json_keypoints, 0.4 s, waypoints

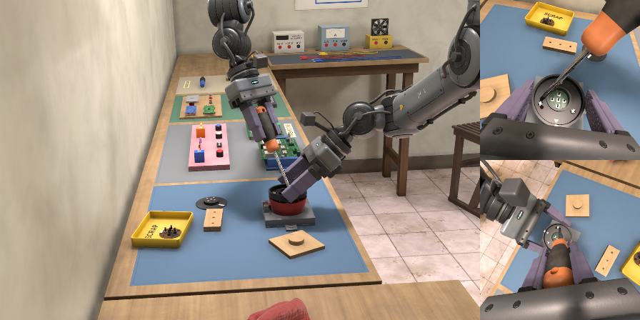R 383 -14 180, -30 44 -85, 82 58 1, 33. L 344 22 69, 75 0 -66, -3 -100 -4, 82. Base. Camera 506 1176 544, -5 -94 -33, -100 7 -4
{"right": {"points": [418.5, -66.1, 282.2, 361.2, -29.1, 180.0, 404.2, 1.3, 180.5]}, "left": {"points": [254.5, 22.2, 148.9, 342.5, -28.4, 67.2, 346.0, 73.2, 71.4]}, "base": [0.0, 0.0, 0.000]}

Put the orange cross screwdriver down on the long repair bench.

{"right": {"points": [419.2, -65.1, 282.6, 366.0, -25.0, 180.8, 398.3, -2.0, 180.8]}, "left": {"points": [254.8, 22.2, 149.6, 343.1, -27.2, 68.1, 346.6, 72.2, 72.3]}}
